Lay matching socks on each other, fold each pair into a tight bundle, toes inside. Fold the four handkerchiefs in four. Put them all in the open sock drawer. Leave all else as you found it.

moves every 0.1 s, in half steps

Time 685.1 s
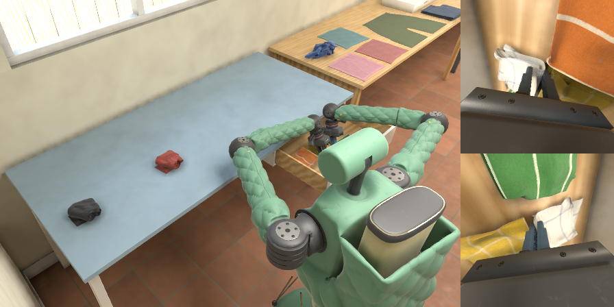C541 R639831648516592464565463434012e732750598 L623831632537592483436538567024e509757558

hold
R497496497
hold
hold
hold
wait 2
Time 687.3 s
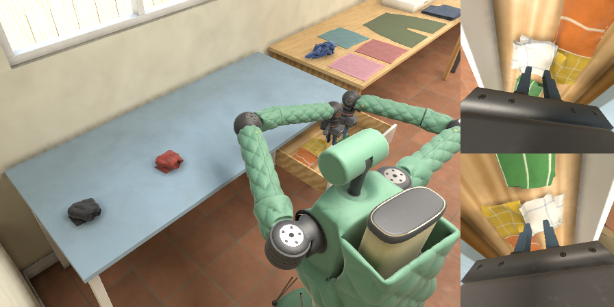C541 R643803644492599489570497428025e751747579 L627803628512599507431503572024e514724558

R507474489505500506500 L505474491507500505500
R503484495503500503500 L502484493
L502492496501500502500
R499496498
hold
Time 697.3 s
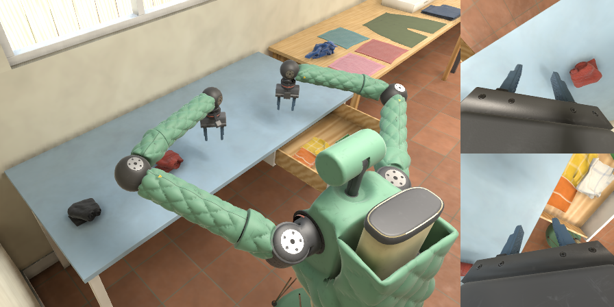C541 R564757638500600500599500489059e687727621 L478755576500600500400500490059e422699462

hold
hold
R467496488500492500503 L464498478500494500503
R437496479500486500500 L427498461500488500500
R412496471500482500500 L403500447502484499500e476526432
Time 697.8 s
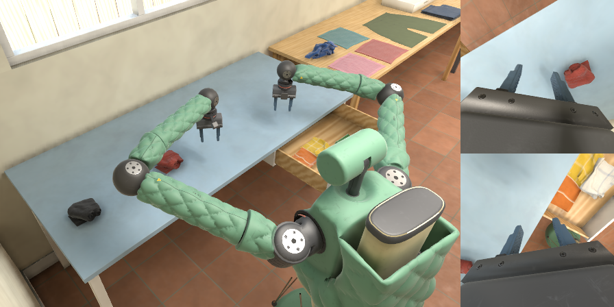C541 R558758636500600499600500494062e680727623 L471755572500600500401500486062e420701455

R414496469501482502500 L405502446500484500500e481520435
R416498470501482502500 L409498448500484500500e484520439
R418498471500482500500 L413498449500486500500e485526443
R415498468500482500500 L413500449500486500500e487526446
R411500466500482500503 L412502448498484501503e489526445
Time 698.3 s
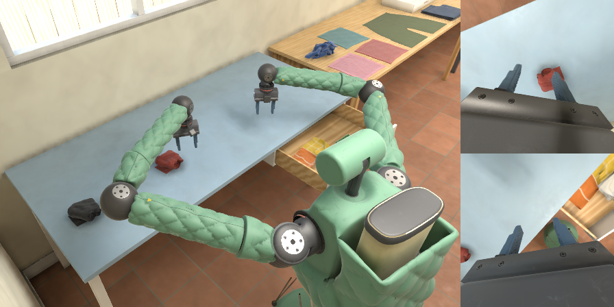C541 R536758629500600500600500510062e660725626 L447756560500600500404501473062e415706436

R410498465501482502500 L412500448498484501500e490526446
R410498465501484502500 L413500447500486500500e493526449
R410500462500484500500 L413500447500486500500e494524451
R409500460500482500500 L416500447500484503500e495524455
R409500460501482502500 L416500450500484503500e496524460
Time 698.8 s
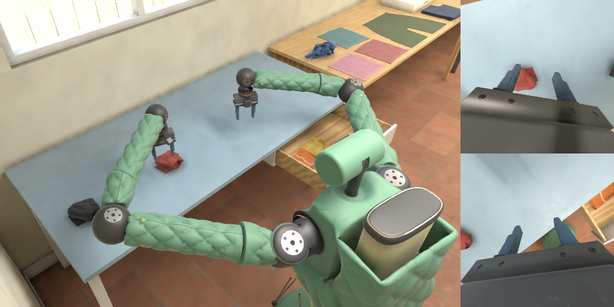C541 R511758620501600500597499525065e636723626 L423757546500600500408500460065e414712420

R409500460501482502500 L417502448500486500500e498522463
R410500462500482500503 L417502448500486500500
R406500460500480500500 L416500447500484500503
R408500459500480503500 L419502447498482501500
R406500457500478503500 L417502448498482501504e500518474
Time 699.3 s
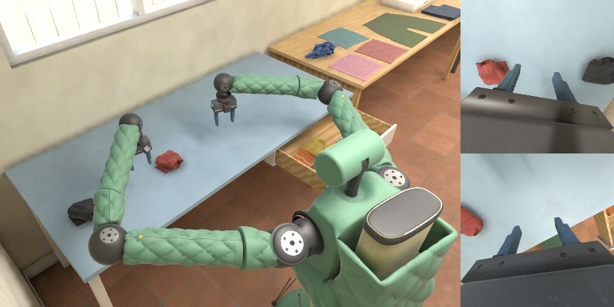C541 R486759610500600500591500541068e611723621 L401758533501600500415501447068e414719407

R409500458501478502500 L420504449500482503500e501512479
R409500458500476500500 L420502449501480502500e501514479
R411502456500476500500 L421504450500480500500e500516484
R411502456501478502503 L421506453500482500500e500514490
R411506456501482502500 L421508453500486503500e499512493
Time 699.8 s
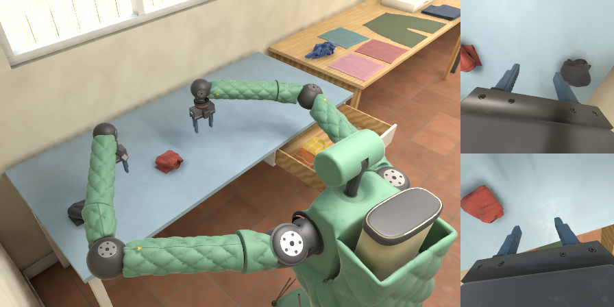C541 R462760599501600500581500559068e587722612 L380761520501600500425501434069e414723399

R409506458501486502500 L420508452500488503500e499514493
R411510456501488502500 L421510450500490500500e499512498
R410512455500488503500 L423514452500492500500e498508501
R412516455500486503500 L424516453498492501500
R412520455501486502500 L425518455500490503500
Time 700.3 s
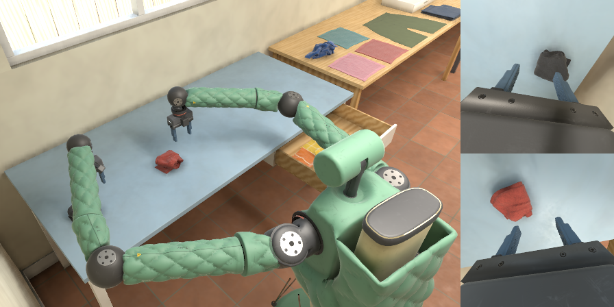C541 R440763589500600500574500567071e564724598 L360764509501600500430501428069e415726395

R416526457501484502500 L429524457501490502500
R421530456500484500500 L437528461500490500500
R439530462500484500500 L453526471498490501500
R461526470501488502500 L475520482498492501500
R484514487 L491508492500494503500
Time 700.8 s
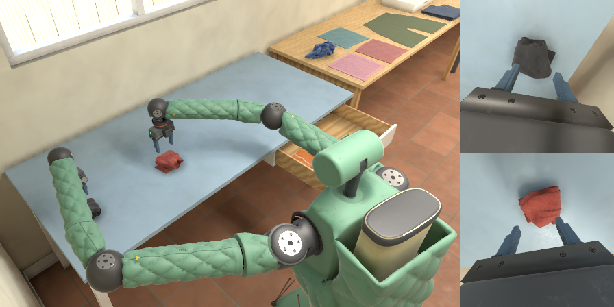C541 R420771579501600500564500577071e547728582 L344772500501600500437500422069e414729394

R498502494500498503500
hold
L504496499
hold
hold
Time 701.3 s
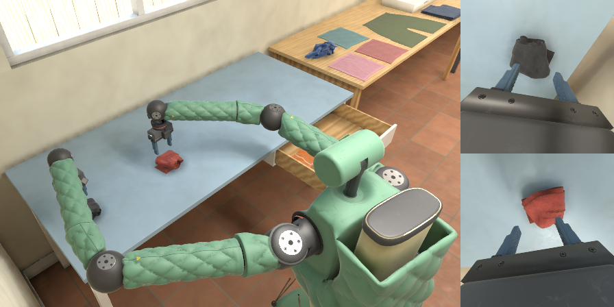C541 R418772578500600500562500578071e546728581 L343773499500600500439500421069e415729394

R506496501 L504496502
R507496502 L507496502
hold
hold
hold
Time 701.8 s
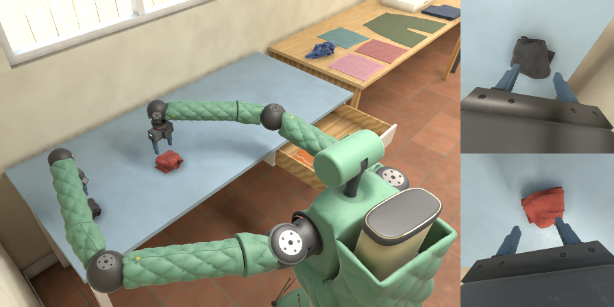C541 R419772578500600500562500578071e546728582 L344773500500600500439500421069e414729394

R507504502500498500505
R511510504500496500518
R516520510500494500500
R516526513500494500522
R516530513500492500500
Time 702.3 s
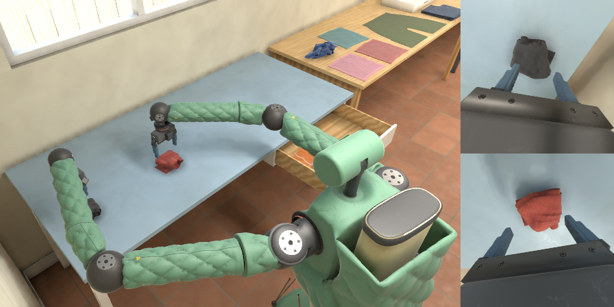C541 R421777580500600500560500580106e548730585 L344773500500600500439500421069e414729394

R516530510500490500505
R515528509
R515530506500496500500
R511532504
R507536499
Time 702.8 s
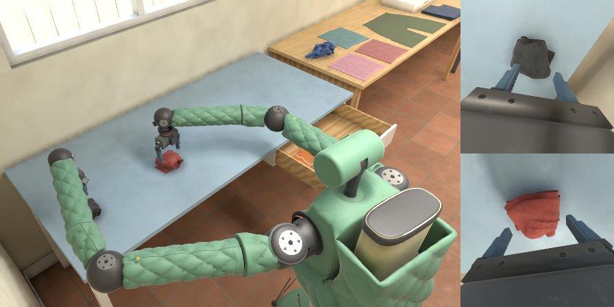C541 R424785582500600500555500583110e551735588 L344773500500600500439500421069e414729394

R504536499
R502534499
R503534500
R504534499
R504526499
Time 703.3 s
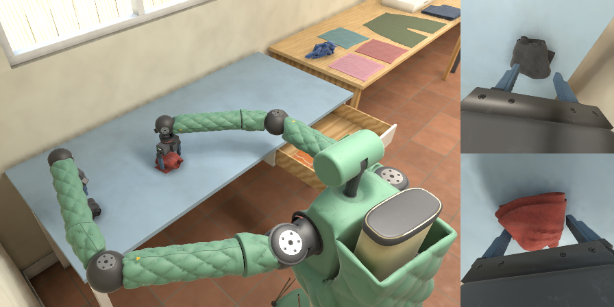C541 R424796582500600500555500583110e551740589 L343773500500600500439500421069e414729394

R503518500
hold
hold
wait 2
R504498499
R503500500
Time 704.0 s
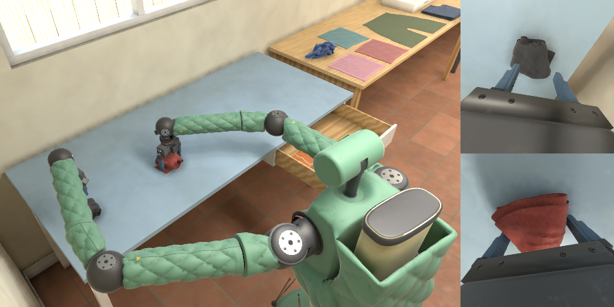C541 R424798582500600500555500583110e551742589 L343773500500600500439500421069e414729394

R502502499
hold
R503500497
R504500499
hold
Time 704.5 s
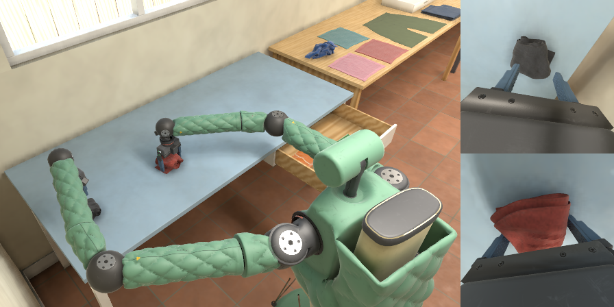C541 R424799582500600500555500583110e551742589 L343773500500600500439500421069e414729394

R503500500
R503500500500500500494
hold
R504500499
hold
R502500499503500500493
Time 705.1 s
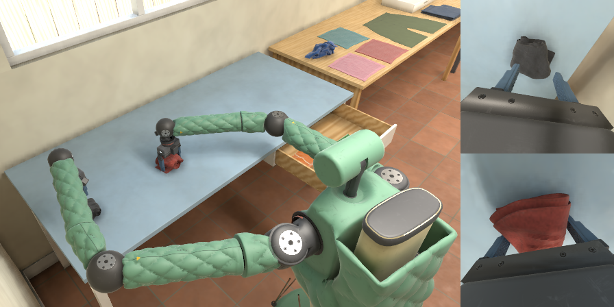C541 R424799582500600499555501583104e552743589 L343773500500600500439500421069e414729394

R500500497
R501500494502500499495
R499500493
R499500493500500500495
R499500493
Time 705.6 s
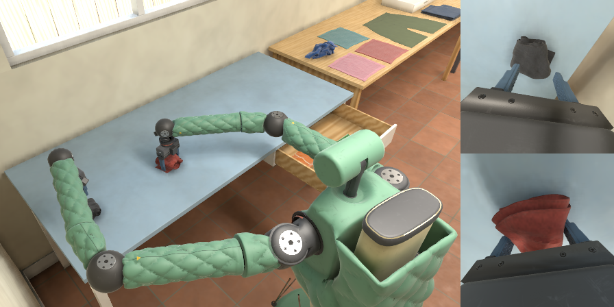C541 R423799581500600500555501583087e551743588 L343773500500600500439500421069e414729394

R499500493502500499494
R498500491
R499500493502500499495
R499500493
R499500493500498500494
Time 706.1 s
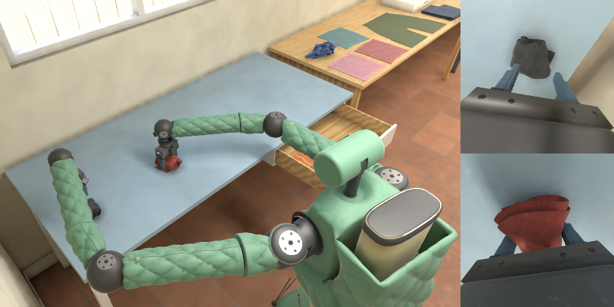C541 R422799580500600500556500583076e550743587 L343773499500600500439500421069e414729394

R498500491
R499500493500500500495
R501500492
R501500492503500500494
R499500493
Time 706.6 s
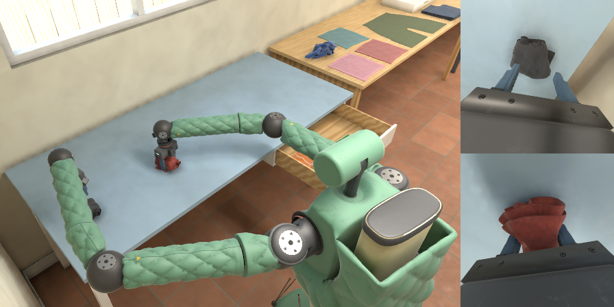C541 R421799578500600500555500583059e549743586 L343773500500600500439500421069e414729394

R499500493500500500495
R499500493
R499500493
R498500491
hold
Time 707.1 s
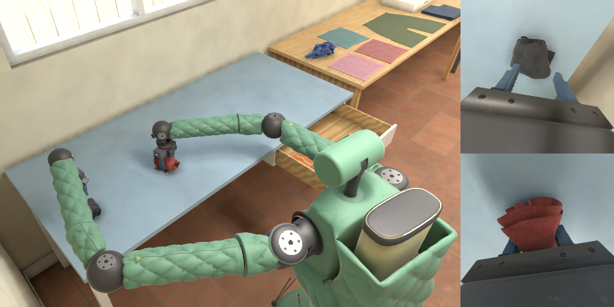C541 R420799577500600499555501583054e548743585 L344773500500600500439500421069e414729394

hold
hold
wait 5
R502500496502500499495
hold
hold
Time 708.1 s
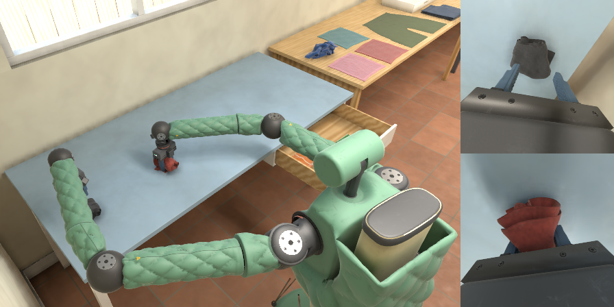C541 R420799577500600500555500583049e547742585 L343773499500600500439500421069e414729394

R504500499
R504500499500500500494
R503500497
R501500494500500500495
R499500493
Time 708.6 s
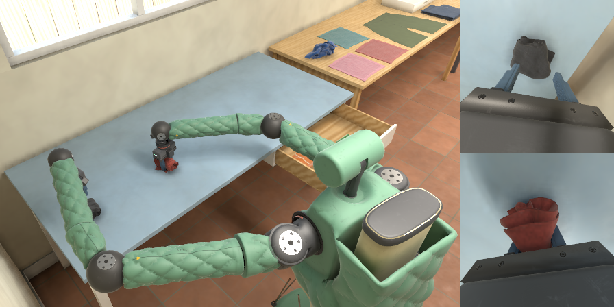C541 R420799576500600500555500583039e547742585 L344773500500600500439500421069e414729394

R499500493
R499500493
R499500493
R499500493
hold
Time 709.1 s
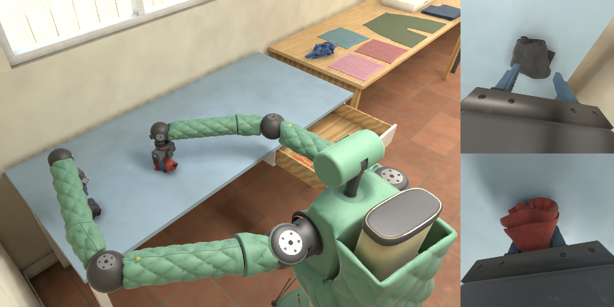C541 R419799575500600500555500583039e547742584 L344773500500600500439500421069e414729394

hold
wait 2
R504494499
R503486497
R503474497
R503466497
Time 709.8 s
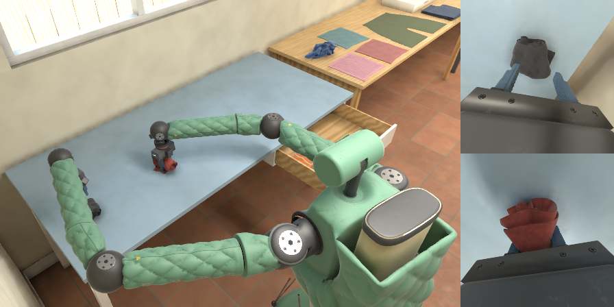C541 R419797575500600500555500583039e546741584 L343773500500600500439500421069e414729394

R503460500
R503462500
R503462500
R504464499
R503462497
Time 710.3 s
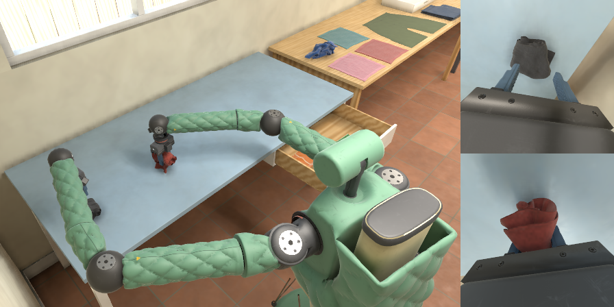C541 R419788575500600500555500583039e546737583 L343773500500600500439500421069e414729394

R503462497
R502468499
R503478500
R504488499
hold
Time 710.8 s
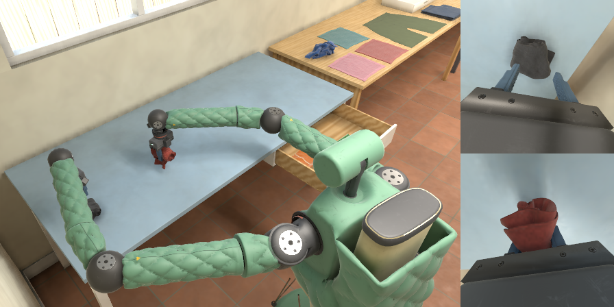C541 R419782575500600500555500583039e546733583 L343773500500600500439500421069e414729394

hold
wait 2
R503496500501500502495 L504502502500498500509
R503496500501500502492 L507510505500496500526
R503496500500500500500 L509520508500492500500e497496518
R503496497500500500497 L512526508500490500531
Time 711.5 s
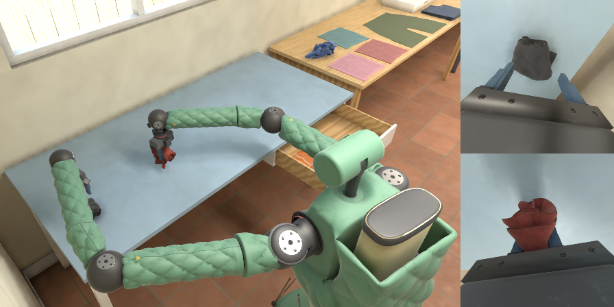C541 R419782575500600500555500583032e547733583 L344775500500600500440500420090e414729394

R503496497 L512526508500488500500
R504496499500500500497 L509526508500490500500
L508528507500492500500
L507530505
L506530501
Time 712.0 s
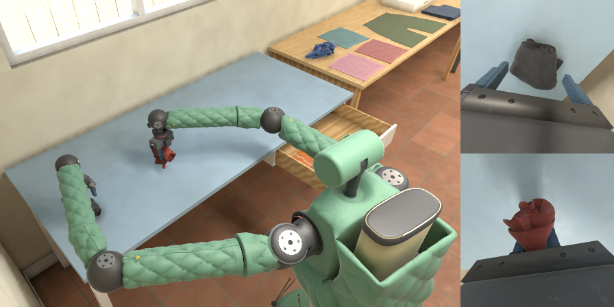C541 R419782575500600500555500583027e546733583 L346784503500600500447500415110e414731395

L504532499
L504534499
L503532500
L503532500
L503530500
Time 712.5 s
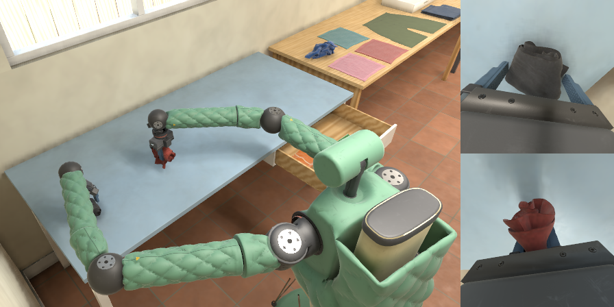C541 R419782575500600500555500583027e546733583 L346794503500600500447500415110e414733395

L504524499
L503516497e497500515
L503508497
hold
hold
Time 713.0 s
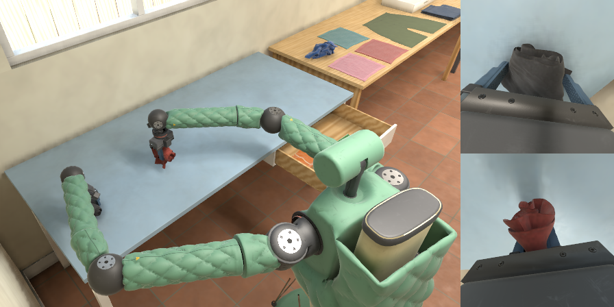C541 R419782575500600500555500583027e546733583 L346798503500600500447500415110e414734394

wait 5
L503498500
hold
hold
hold
hold
L502498499
L502498499500500500493
hold
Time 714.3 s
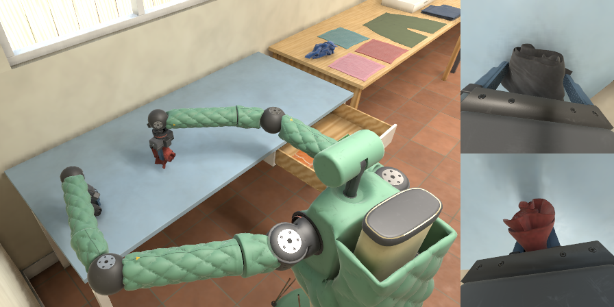C541 R419782575500600500555500583027e546733583 L346799503500600500447500415110e414734395

L503498497
hold
L503498497500500500495
L500498497
L499498496498500501494
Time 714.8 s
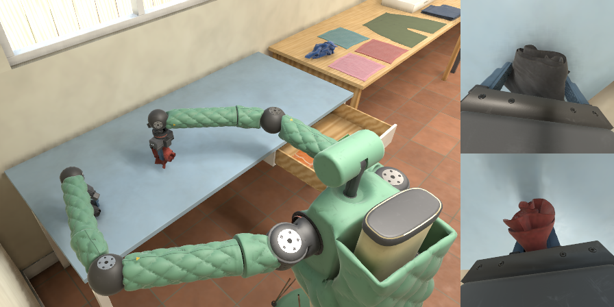C541 R419782575500600500555500583027e546733583 L346799502500600501447501415092e414734394

L499498493
L499498493500500500494
L499498493500500500500
L499498493500500500495
L499498493
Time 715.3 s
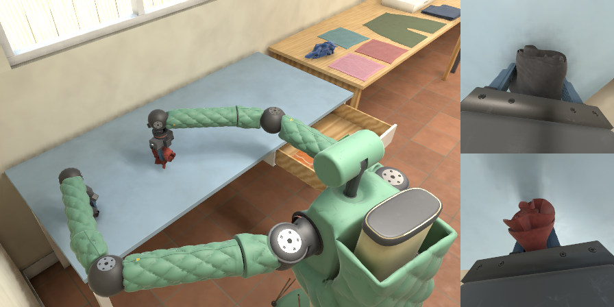C541 R419782575500600500555500583027e546733583 L345799501500600501447501415082e414734394

L498498491498500501494
L499498493
L499498493498500501495
L499500493
L499498493500500500494
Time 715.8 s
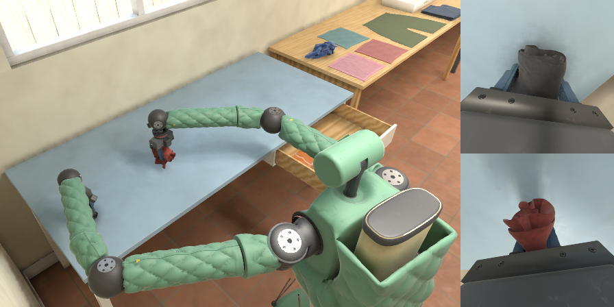C541 R419782575500600500555500583027e546733583 L344799500500600500447500415071e414735393

L499498493
L499500493500500500494
L499498493
L499498493498500501495
L499498493
